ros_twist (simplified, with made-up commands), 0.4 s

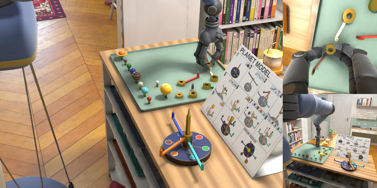R 906 117 36, 0 -1 -100, -93 -36 0, 21, tips 0 -22 175, 15 21 176, -15 22 177. Base. Camera 273 -1669 1047, 15 83 -53, 98 -18 -1

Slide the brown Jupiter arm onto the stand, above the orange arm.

twist: {linear: {x: -0.001, y: 0.000, z: 0.042}, angular: {x: 0.00, y: 0.00, z: 0.00}}
gripper: {position: 0.007}
thumb: {thumb_x: 0.000, thumb_y: 0.000, thumb_z: 0.000}
index: {index_x: 0.000, index_y: 0.000, index_z: 0.000}
middle: {middle_x: 0.000, middle_y: 0.000, middle_z: 0.000}
cmd_vel: {linear: {x: 0.000, y: 0.000}, angular: {z: 0.000}}
